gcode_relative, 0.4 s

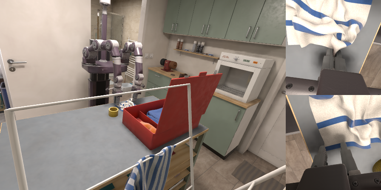R 434 -80 868, 1 1 -100, 100 -1 1, 31. L 470 89 887, -1 -11 -99, -100 -1 1, 6. Base. Camera 1464 -678 1462, -70 61 -38, 61 78 13

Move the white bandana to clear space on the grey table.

T1 G91 G1 X0.6 Y-0.2 Z-10.7
T2 G91 G1 X0.1 Y-0.3 Z0.2 A0.0 B0.0 C0.0 S0.0
